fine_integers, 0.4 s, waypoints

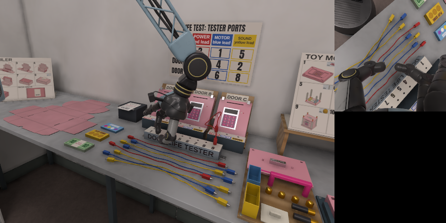R 523 398 91, -34 18 -92, -2 98 20, 21, tips 0 -23 158, 30 125 157, 0 21 160, -30 123 159. Base. Camera 375 -188 402, 27 90 -34, 96 -27 5
52260,39803,9072,808,-27800,-2732,2057,0,-2317,15765,3034,12485,15665,0,2070,15996,-3034,12251,15899,0,0,0

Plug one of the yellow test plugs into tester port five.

39076,39808,4840,-4184,-24471,-3873,2128,0,-2305,15770,3034,12453,15700,0,2131,15976,-3034,12486,15673,-9,2,2
